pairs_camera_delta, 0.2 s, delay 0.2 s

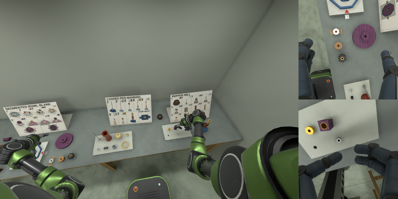R 299 260 982, 4 64 77, 100 3 -7, 20, tips 0 -19 129, 12 18 131, -12 18 131. L -731 310 740, -36 51 78, 8 -81 57, 126, tips 0 75 145, 12 -74 147, -12 -74 147. Base. Camera 1037, 0 -64 -77

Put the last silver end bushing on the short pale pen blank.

R: position x=-31 y=+32 z=+28 rotation rx=-0.1 ry=-7.1 rz=-7.8 grip=+1 thumb thumb_x=+0 thumb_y=+0 thumb_z=+0 index index_x=+0 index_y=+0 index_z=+0 middle middle_x=+0 middle_y=+0 middle_z=+0 | L: position x=+0 y=+0 z=+0 | base forward=+0 left=+0 turn_left=+0.0
